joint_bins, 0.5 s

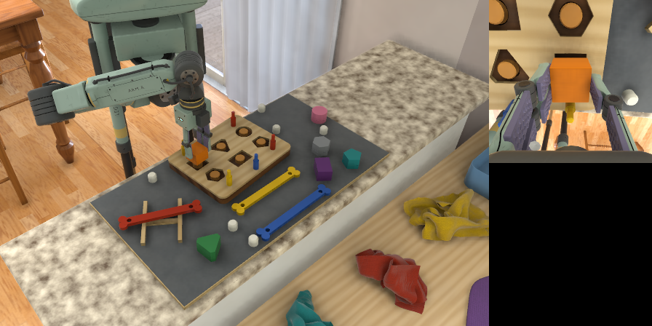R joints 59 106 -57 131 124 -102 50, 511 62 100, 0 0 -100, 51 -86 0, 43. Torso joints 576. Base. Camera 1500 -88 954, -71 20 -68, 28 96 0

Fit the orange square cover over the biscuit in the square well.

129 122 120 136 119 133 130 72 128 128 128 128
